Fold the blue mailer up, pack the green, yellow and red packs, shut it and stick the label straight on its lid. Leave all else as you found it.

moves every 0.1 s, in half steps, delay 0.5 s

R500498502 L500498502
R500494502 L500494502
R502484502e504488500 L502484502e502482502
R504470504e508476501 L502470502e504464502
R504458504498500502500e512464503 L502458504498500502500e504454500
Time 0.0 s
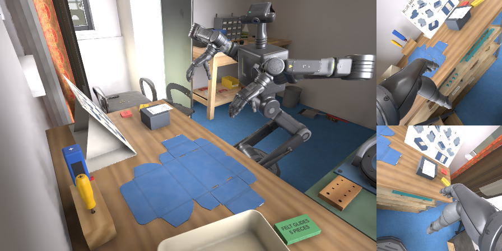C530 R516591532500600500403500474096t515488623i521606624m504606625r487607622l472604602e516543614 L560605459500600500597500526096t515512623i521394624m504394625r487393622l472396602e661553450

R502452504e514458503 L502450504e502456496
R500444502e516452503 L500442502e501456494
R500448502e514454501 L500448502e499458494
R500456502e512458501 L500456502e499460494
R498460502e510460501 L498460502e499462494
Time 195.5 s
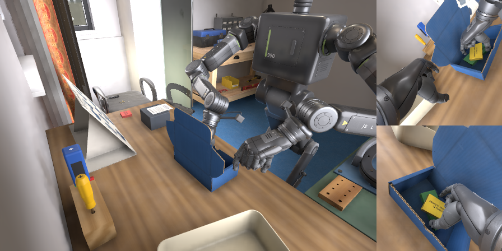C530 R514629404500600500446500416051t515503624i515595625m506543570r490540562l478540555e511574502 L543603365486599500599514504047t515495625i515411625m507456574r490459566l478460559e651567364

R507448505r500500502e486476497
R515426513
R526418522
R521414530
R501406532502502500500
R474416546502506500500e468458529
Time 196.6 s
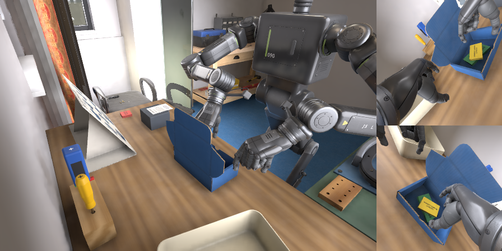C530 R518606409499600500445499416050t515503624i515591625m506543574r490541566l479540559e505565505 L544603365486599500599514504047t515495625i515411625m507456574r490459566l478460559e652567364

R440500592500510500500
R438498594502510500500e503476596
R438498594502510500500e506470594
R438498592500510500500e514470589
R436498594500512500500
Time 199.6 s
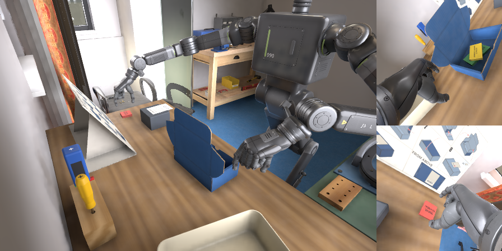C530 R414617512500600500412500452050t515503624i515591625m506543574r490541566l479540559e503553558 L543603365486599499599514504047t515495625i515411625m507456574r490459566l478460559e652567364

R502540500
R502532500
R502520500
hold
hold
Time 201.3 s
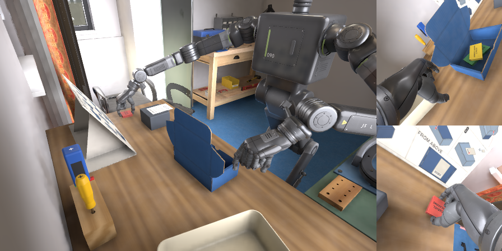C530 R414633511500600500412500453033t515513625i515580625m506543574r490541566l479540559e503561551 L543603365486599499599514504047t515495625i515411625m507456574r490459566l478460559e652567364

R504486500m500500497r500500497l500500498
R502468502
R500450502m500500497r500501497l500500498e496470522
R500438502
R502436500m500500497r500501498l500501498
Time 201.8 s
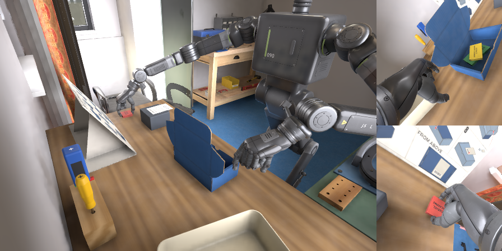C530 R414633512500600500412500453032t515514624i515578625m506544569r490541562l479540556e503561551 L543603365486599499599514504047t515495625i515411625m507456574r490459566l478460559e652567364

R504448500
R504474500m500501498r500501498
R502492500
Rm500501499r500501499l500501499
hold
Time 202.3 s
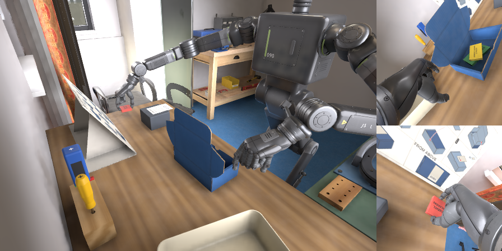C530 R414623512500600500412500453032t515514624i515578625m507544565r490541558l478540553e503556556 L543603365486599499599514504047t515495625i515411625m507456574r490459566l478460559e652567364

R508474497
R519434492500498500500
R543420482500494500500
R571442468500492500500
R593470458500490500500
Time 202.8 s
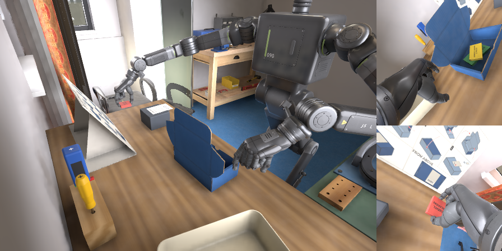C530 R414619512500600500412500453032t515514624i515578625m507545563r490542556l478541551e503553558 L543603365486599499599514504047t515495625i515411625m507456574r490459566l478460559e652567364

R602490453500490500500
R602498453500490498500
R600500453500490498500
R600500453500490498500
R602498451500488500500e507492513
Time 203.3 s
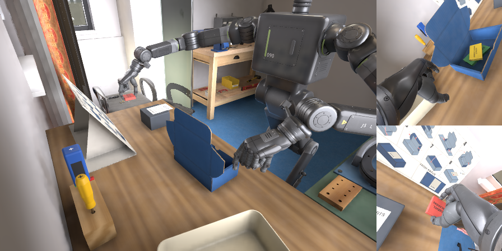C530 R424605506500600500414500449033t515514624i515578625m507545563r490543556l478542551e505547567 L543603366486599499599514504047t515495625i515411625m507456574r490459566l478460559e652567364

R598498447500488500500
R593500440500490498500
R584504430500490498500
R573506419500488498500
R562508410500488500500
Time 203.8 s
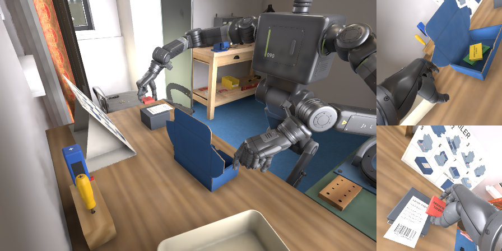C530 R448605495500600500419500442033t515514624i515578625m507545563r490543556l478542551e510545575 L543603365486599499599514504047t515495625i515411625m507456574r490459566l478460559e652567364

R558508407500490500500
R556508407500490500500e475536424
R556508405500490500500e477530418
R556508405500490500500
R556508407500490500500
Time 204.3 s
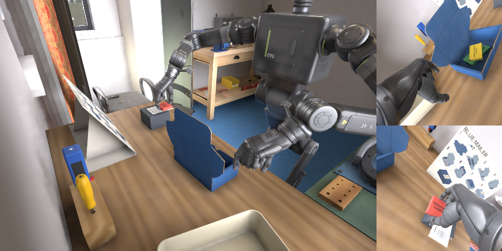C530 R473606476500600500425500433033t515514624i515578625m507545563r490543556l478542551e508549571 L543603365486599499599514504047t515495625i515411625m507456574r490459566l478460559e651567364

R556506407500490500500
R554506409498490500500
R554508409498490500500e500520408
R556508409500490500500
R556506409500490500500
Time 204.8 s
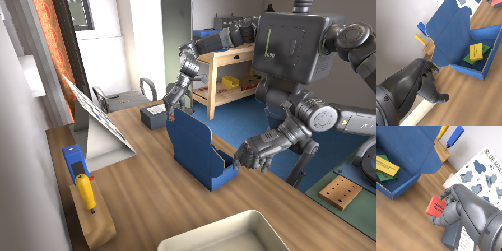C530 R486609453500600500431500427033t515514624i515578625m507545563r490543556l478542551e502558550 L543603365486599499599514504047t515495625i515411625m507456574r490459566l478460559e652567364

R556506409498488500500
R554510411498490500500
R551514415500490500500e526508413
R540528434500492500500e526508433
R521546466
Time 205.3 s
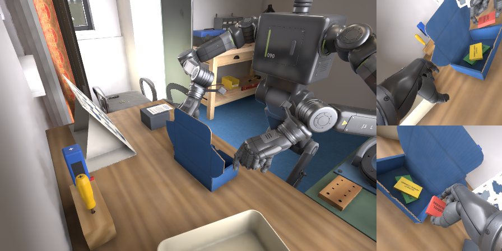C530 R500612428500600501438500421033t515514624i515578625m507545563r490543556l478542551e501565525 L543603365486599500599514504047t515495625i515411625m507456574r490459566l478460559e651567364

R507552491
R502542502
R500524504
hold
R500500502498500502500
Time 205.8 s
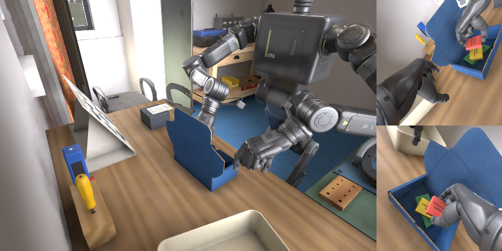C530 R514616405500600501446501416033t515514624i515578625m507545563r490543556l478542551e507568503 L544603365486599500599514504047t515495625i515411625m507456574r490459566l478460559e652567364

hold
hold
hold
Rt500511499i501488499
Rt499500500i500499500
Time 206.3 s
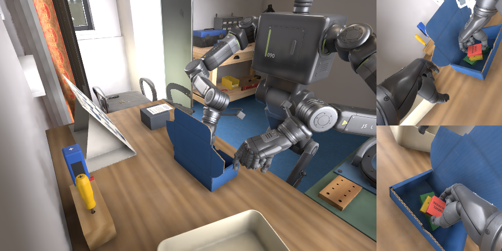C530 R515625403500600500446500416033t515514624i515578625m507545563r490543556l478542551e511573502 L544603365486599500599514504047t515495625i515411625m507456574r490459566l478460559e651567364

Rt500499500i500501500
Rt500499500i500501500
Rt500499500i500502500
Rt500498500i500502500
Rt500492500i500508500m500499504r500500503l500499503
Rt500494500m500499506r500499504
Ri501505500m500500506r500497504l501498506
Rm500500506r500498505l501499503
Rm500500505r500499505l500500503
R500496502m500500504r500501503l500500502
